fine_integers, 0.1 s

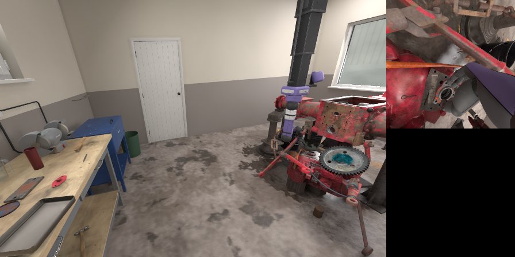R 369 53 521, 34 -66 -67, 25 75 -61, 38, tips 15 21 122, 23 74 123, 6 74 122, -9 31 78, -18 32 70. Base. Camera -1374 -1176 1474, 24 90 -36, 96 -28 -5
36901,5333,52104,1603,25391,-9726,3770,1513,2118,12230,2335,7387,12257,601,7390,12241,-871,3125,7790,-1809,3193,7008,0,0,0

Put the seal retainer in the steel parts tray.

36754,5326,52057,1601,25413,-9729,3777,1535,2097,12166,2370,7362,12268,597,7331,12245,-881,3122,7742,-1746,3215,7057,4214,3,-3
